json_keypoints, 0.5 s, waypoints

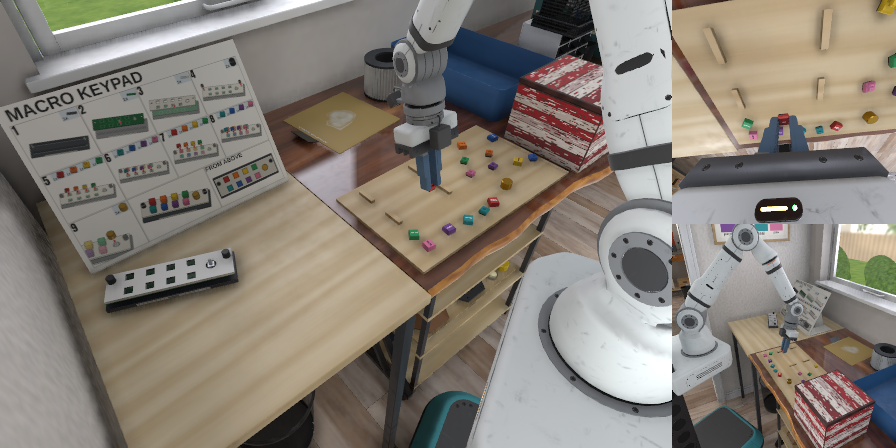R 369 -259 73, -24 11 -96, -43 -90 1, 14. Base. Camera 202 366 577, 37 -61 -70, -87 -49 -4
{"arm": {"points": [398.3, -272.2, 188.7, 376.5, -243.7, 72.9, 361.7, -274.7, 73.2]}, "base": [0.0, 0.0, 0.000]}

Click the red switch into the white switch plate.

{"arm": {"points": [505.9, -153.7, 188.6, 499.5, -120.9, 73.0, 482.1, -130.7, 72.9]}, "base": [0.1, 0.0, 0.000]}
